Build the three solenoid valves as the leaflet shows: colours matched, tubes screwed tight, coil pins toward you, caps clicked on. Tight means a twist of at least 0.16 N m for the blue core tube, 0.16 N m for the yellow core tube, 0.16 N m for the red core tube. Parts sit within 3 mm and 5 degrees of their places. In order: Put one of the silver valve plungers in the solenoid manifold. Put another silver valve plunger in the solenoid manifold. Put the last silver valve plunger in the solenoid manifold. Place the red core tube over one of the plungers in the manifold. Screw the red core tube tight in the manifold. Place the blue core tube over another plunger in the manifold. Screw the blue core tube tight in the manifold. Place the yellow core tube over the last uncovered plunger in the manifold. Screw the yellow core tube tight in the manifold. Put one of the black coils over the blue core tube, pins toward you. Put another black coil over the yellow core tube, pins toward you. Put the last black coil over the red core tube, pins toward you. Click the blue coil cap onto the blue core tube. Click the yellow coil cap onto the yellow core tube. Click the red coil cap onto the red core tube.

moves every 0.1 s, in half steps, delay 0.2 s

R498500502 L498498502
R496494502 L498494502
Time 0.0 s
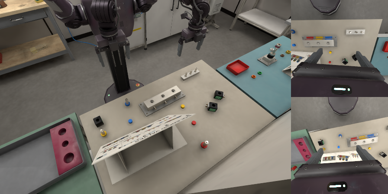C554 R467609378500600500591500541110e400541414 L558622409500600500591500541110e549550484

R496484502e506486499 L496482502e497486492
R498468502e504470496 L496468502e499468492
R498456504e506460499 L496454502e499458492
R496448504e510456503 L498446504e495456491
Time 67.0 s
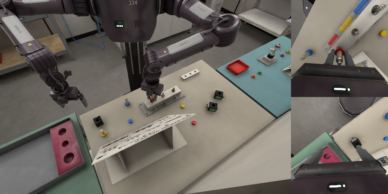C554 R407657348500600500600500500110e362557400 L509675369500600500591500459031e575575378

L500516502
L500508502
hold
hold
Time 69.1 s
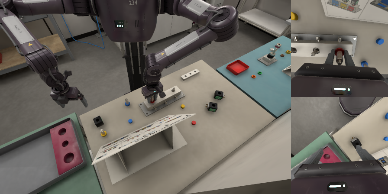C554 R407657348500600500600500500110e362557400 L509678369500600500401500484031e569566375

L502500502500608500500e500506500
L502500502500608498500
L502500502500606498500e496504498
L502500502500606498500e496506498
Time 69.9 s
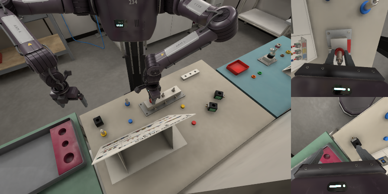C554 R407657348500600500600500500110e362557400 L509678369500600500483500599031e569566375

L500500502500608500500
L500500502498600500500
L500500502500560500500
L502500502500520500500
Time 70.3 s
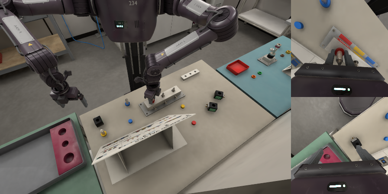C554 R407657348500600500600500500110e362557400 L509678369500600500561500579031e568564374

hold
hold
L502500502500500500514
L502500502500500500507
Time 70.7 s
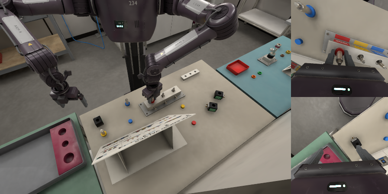C554 R407657348500600500600500500110e362557400 L509678369500600500574500567031e568564374

hold
hold
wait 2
L500498502500492500500
L500498502500452500500
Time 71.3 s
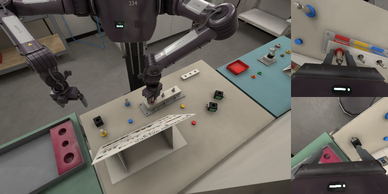C554 R407657348500600500600500500110e362557400 L509678369500600500574500567038e568564374

L502500502500408500500
L504500502498390500500
L504500502498386500500
L502500502500386502500
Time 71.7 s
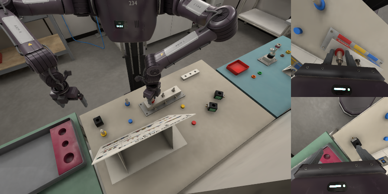C554 R407657348500600500600500500110e362557400 L509678369500600500535500594038e570568375

L500498502500386502500e512520505
L502498502500386500500
L502500502500386500500
L500500502500386500500
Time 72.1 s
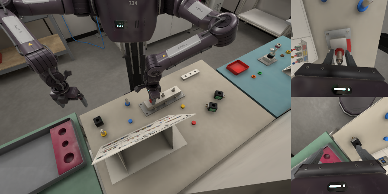C554 R407657348500600500600500500110e362557400 L509678369500600500441500580038e573573377

L502498502500386500500
L502500504498386500500e504518504
L500500502498386500500
L500500502500386500500
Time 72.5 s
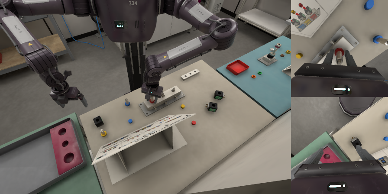C554 R407657348500600500600500500110e362557400 L509678369500600500401500516038e575579378

L502500502500386500500
L502498502500388500500e504508502
L502498502500388502500e496492498
L500498502498386500500
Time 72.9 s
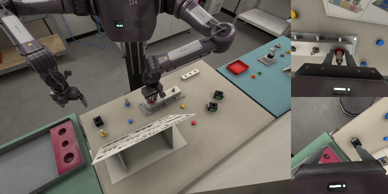C554 R407657348500600500600500500110e362557400 L509678369500600500425500434038e576583380

L500500502500386500500e496502498
L502500502500386502500e496494498
L502498500500386500500
L502500502500386500500e496500498
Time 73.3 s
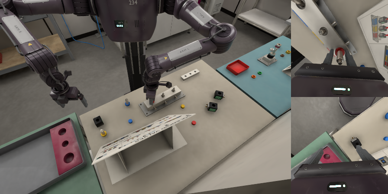C554 R407657348500600500600500500110e362557400 L508678369500600500502500400038e576582379

L502500502500394500500e500496498
L500498502500436502500
L502500502500478500500
L502498502
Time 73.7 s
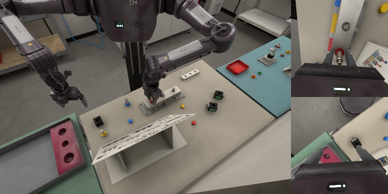C554 R407657348500600500600500500110e362557400 L509678369500600500573500432038e576582380

hold
L500498502500502500462
hold
hold
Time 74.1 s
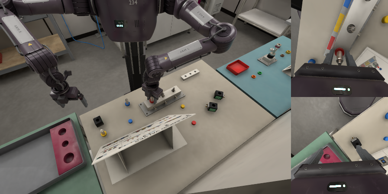C554 R407657348500600500600500500110e362557399 L509678369500600500576500435038e576582379

hold
hold
hold
L502500504500508502500
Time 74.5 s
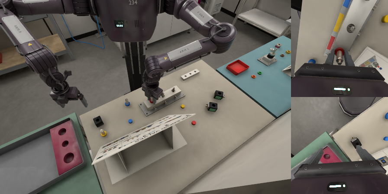C554 R407657348500600500600500500110e362557399 L508678369501600500576500435030e576582379

L502500504500548502500
L502500504500592500500e491478491
L502500504500610500500
L502500504500612500500
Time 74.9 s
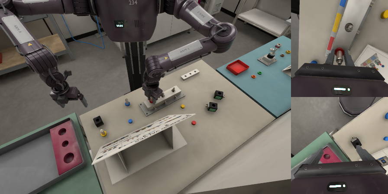C554 R407657348500600500600500500110e362557400 L508678369500600500547500412030e575580379

L502500504500614498500
L502500502500614498500e487474489
L502500502500614500500
L502500502500614500500
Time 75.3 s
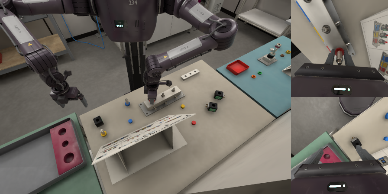C554 R407657348500600500600500500110e362557400 L508678369500600500473500404030e574575377

L502500502500614500500
L502500502500614498500e483476490
L502500502500614498500
L502500502500614500500e483474492
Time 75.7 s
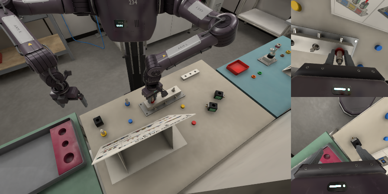C554 R407657348500600500600500500110e362557399 L509678369500600500405500470030e571570376

L502500502500614500500e488480495
L502500502500614498500e490494495
L500500502500614498500
L500500502500614500500e500502500
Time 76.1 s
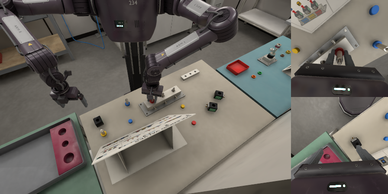C554 R407657348500600500600500500110e362557399 L509678369500600500410500544030e569566375

L500500502500614500500
L500500502500614500500e502508500
L500500502500614500500
L500500502500614500500e496504498
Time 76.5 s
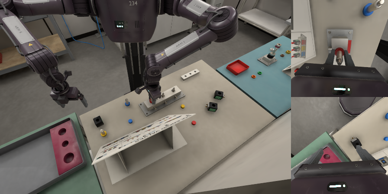C554 R407657348500600500600500500110e362557400 L509678369500600500477500597030e569566375

L500500502500614500500
L500500502500606500500
L500500502500566500500
L500500504500522500500
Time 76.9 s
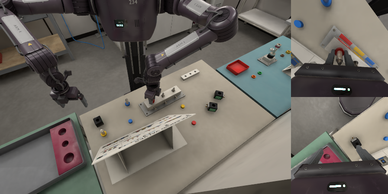C554 R407657348500600500600500500110e363557399 L509678369500600500560500580030e568564374

hold
hold
L500500504500500500515
L500500504500500500508
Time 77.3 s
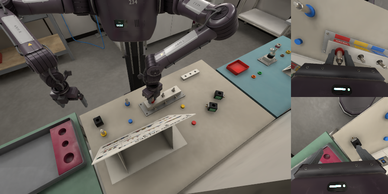C554 R407657348500600500600500500110e363557399 L509678369500600500574500567030e567564374

hold
hold
L502498500
hold
L502498500500474500500
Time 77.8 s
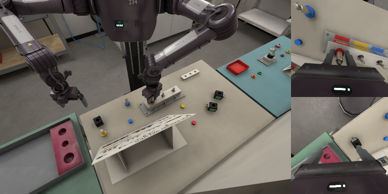C554 R407657348500600500600500500110e362557399 L508679369500600500574500567038e567564374

L502500502500430500500
L502500502498400500500
L502498502498392500500
L502500504500392502500
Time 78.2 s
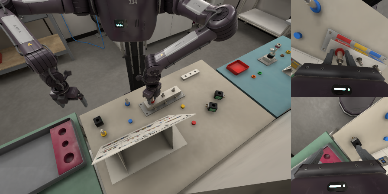C554 R407657348500600500600500500110e362557399 L509679369500600500546500589038e569567375

L502500502500392502500
L502498502500392500500
L502498502500392500500e506520505
L502500502500392500500
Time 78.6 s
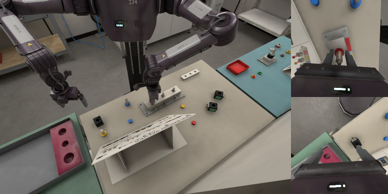C554 R407657348500600500600500500110e363557399 L509678369500600500465500594038e573573377

L502500502500392500500
L502500502498390500500
L500500502498390500500e506520505
L500498502500392500500
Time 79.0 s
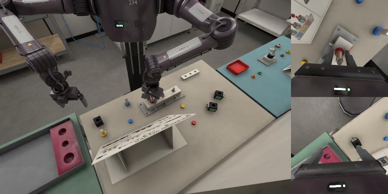C554 R407657348500600500600500500110e362557400 L509678369500600500407500537038e575578378

L502498502500392500500
L500500502500392500500e506518505
L502500502500392500500e502510502
L502500502498392500500e498498498
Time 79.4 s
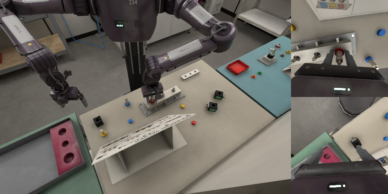C554 R407657348500600500600500500110e362557399 L509678369500600500416500446038e576583380

L500498502498392500500e500498498
L500498502500392502500e500506502
L502500502500392502500e496494498
L502500502500392500500
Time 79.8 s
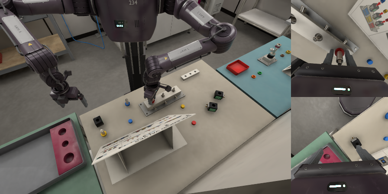C554 R407657348500600500600500500110e362557400 L508678369500600500484500401038e576583380

L500498502500392500500e498508500
L502498502500390500500e496498498
L502498500500392500500e498496498
L500500502500418502500
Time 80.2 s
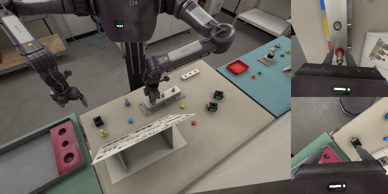C554 R407657348500600500600500500110e362557400 L509678369500600500562499422038e576583379

L502500504500460502500
L502498502500490500500
hold
hold
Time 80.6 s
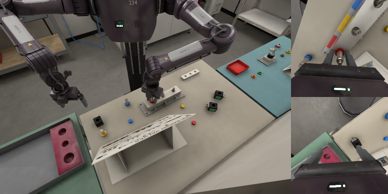C554 R407657348500600500600500500110e362557400 L509678369500600500587500451038e576584380

L502500502500502500462
hold
hold
hold
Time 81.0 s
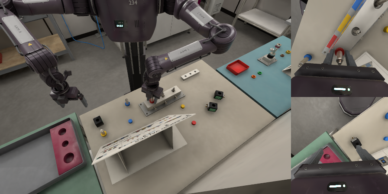C554 R407657348500600500600500500110e362557400 L508679369500600500587500450038e576584380

hold
hold
L502498502500524500500
L500498502500568500500
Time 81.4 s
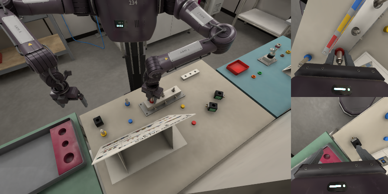C554 R407657348500600500600500500110e362557400 L509679369500600500587500450030e576584380

L500498502500598500500e493480491
L500498504500608500500
L500498504500610500500
L502498504500608500500e491480493
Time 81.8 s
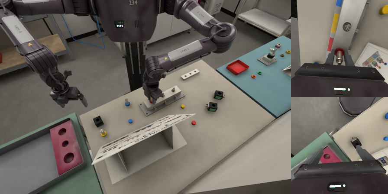C554 R407657348500600500600500500110e362557400 L509679369500600500538500407030e575580379

L502498502500608500500
L502498502500608500500e487478493
L502498502500608500500
L502498502500608500500
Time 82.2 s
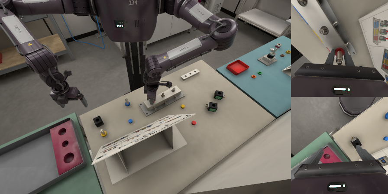C554 R407657348500600500600500500110e362557399 L509679369500600500466500406030e574576377

L502498502500610498500e485476489
L502498502500610498500
L502498502500608500500e481474490
L502498502500608500500
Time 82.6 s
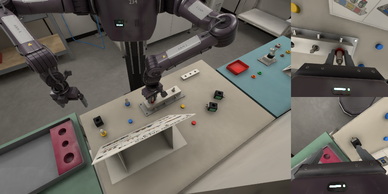C554 R407657348500600500600500500110e362557399 L509679369500600500404500472030e571571376

L502498502500608500500
L502498502500608498500e494498497
L502498502500610498500
L500498502500608500500e496502498
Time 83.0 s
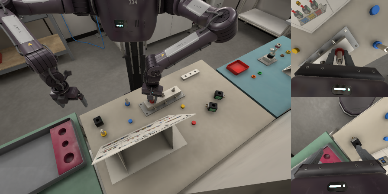C554 R407657348500600500600500500110e362557400 L509679369500600500410500543030e569567375

L500498502500608500500
L500498502500608500500e500504500
L500498502500608500500
L500498502500610500500e500504500
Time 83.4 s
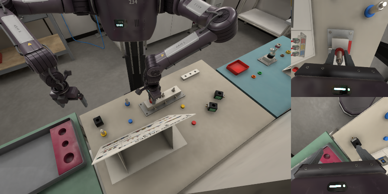C554 R407657348500600500600500500110e363557399 L509679369500600500472500596030e569567375

L500498502500610500500
L500498502500608500500
L500498502500582500500
L500498502500540500500
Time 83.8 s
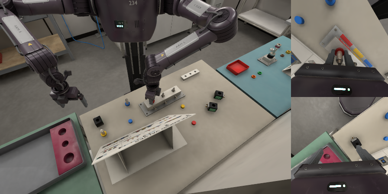C554 R407657348500600500600500500110e362557400 L509679369500600500553500585030e568565374

hold
hold
L500498502500498500514
L500498502500498500508
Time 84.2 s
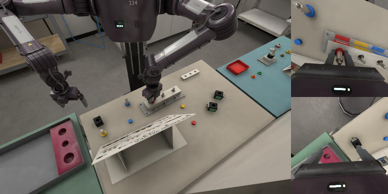C554 R407657348500600500600500500110e362557400 L509679369500600500574500567030e567564374

hold
hold
hold
hold
L504500502500492500500
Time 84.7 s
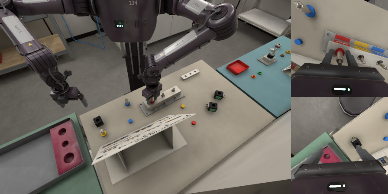C554 R407657348500600500600500500110e362557400 L508679369500600500574500568039e567564374

L504500502500454500500
L502500502498414500500
L502500502498396500500
L502498504500392502500
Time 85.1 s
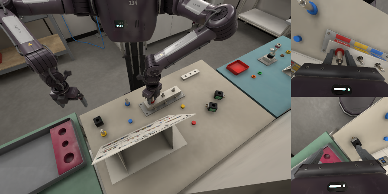C554 R407657348500600500600500500110e362557400 L509679369500600500555500584038e569566375

L502498502500390502500
L502500502500390500500
L502500502500392500500
L502500502498392500500
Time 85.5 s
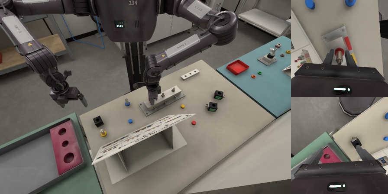C554 R407657348500600500600500500110e362557400 L509679369500600500475500597038e572573376

L500498502498392500500e508520505
L500498502500392500500
L502500502500392500500e508518505
L502500502500392502500
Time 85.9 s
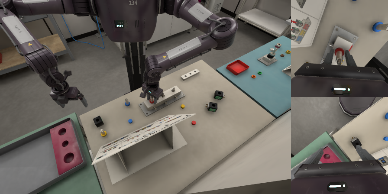C554 R407657348500600500600500500110e362557399 L508679369500600499411500546038e574578378

L500498502500392502500
L502500502500392500500e504516504
L502500502500392500500
L500498502500392500500e498506500
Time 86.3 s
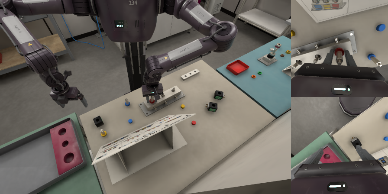C554 R407657348500600500600500500110e362557400 L508679369500600500406500465038e576582379

L500500502500392500500e494496495
L500498502500390500500
L502498502500390500500e496498498
L502500502500392500500e496492496
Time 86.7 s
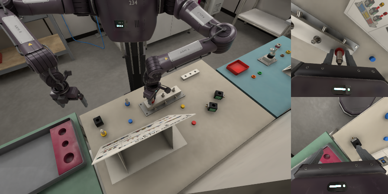C554 R407657348500600500600500500110e362557400 L508679369500600500463500407038e576583380

L500498502498392500500
L502500502500392500500e500504500
L502500502500392502500e496494498
L502498502500398500500
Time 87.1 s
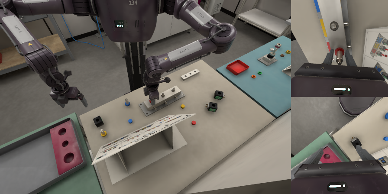C554 R407657348500600500600500500110e362557400 L508679369500600500545499411038e576583380

L502498502500438500500
L502500502500480500500
hold
hold
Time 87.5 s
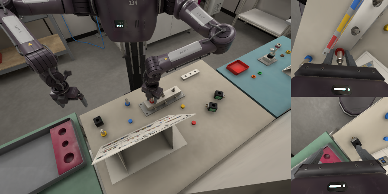C554 R407657348500600500600500500110e362557400 L508679369500600500587500451038e576584380

L502498502500500500462
hold
hold
hold
hold
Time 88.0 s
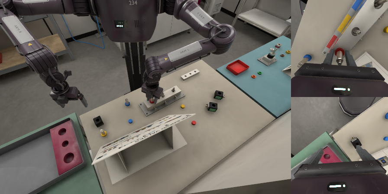C554 R407657348500600500600500500110e362557400 L509679369501600500587499451030e576584380

hold
L500500502500508502500
L500500502500548500500
L500500502500590500500e497484494
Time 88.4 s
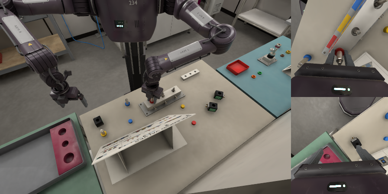C554 R407657348500600500600500500110e362557400 L509679369500600500586500449030e576584380

L500500502500608500500
L500500502500610500500e491478491
L500500502500610500500
L500500504500612500500
